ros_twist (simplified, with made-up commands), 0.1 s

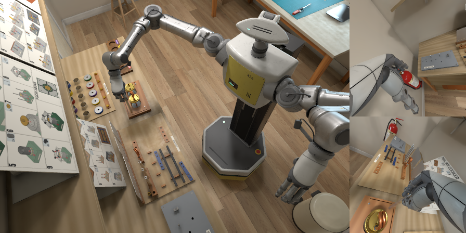R 599 -436 1033, -1 -1 -100, 56 83 -1, 2, tips 17 41 134, 26 60 135, 7 59 134, -11 43 66. L 423 439 1287, 0 0 -100, -97 -26 0, 104, tips 9 10 133, 25 -112 135, 6 -113 136, -11 -113 131. Base. Camera 795 396 2061, -27 -44 -85, -77 63 -8

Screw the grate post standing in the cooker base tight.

right_twist: {linear: {x: -0.001, y: 0.004, z: 0.002}, angular: {x: 0.07, y: 0.00, z: -1.65}}
right_gripper: {position: 0.000}
right_thumb: {thumb_x: 0.000, thumb_y: 0.010, thumb_z: -0.010}
right_index: {index_x: -0.001, index_y: 0.014, index_z: -0.011}
right_middle: {middle_x: 0.000, middle_y: -0.009, middle_z: -0.017}
right_ring: {ring_x: 0.000, ring_y: 0.010, ring_z: -0.010}
left_twist: {linear: {x: 0.001, y: 0.003, z: -0.002}, angular: {x: 0.00, y: 0.00, z: 0.00}}
left_gripper: {position: 0.104}
left_thumb: {thumb_x: 0.000, thumb_y: 0.000, thumb_z: 0.000}
left_index: {index_x: 0.000, index_y: 0.000, index_z: 0.000}
left_middle: {middle_x: 0.000, middle_y: 0.000, middle_z: 0.000}
left_ring: {ring_x: 0.000, ring_y: 0.000, ring_z: 0.000}
cmd_vel: {linear: {x: 0.000, y: 0.000}, angular: {z: 0.00}}
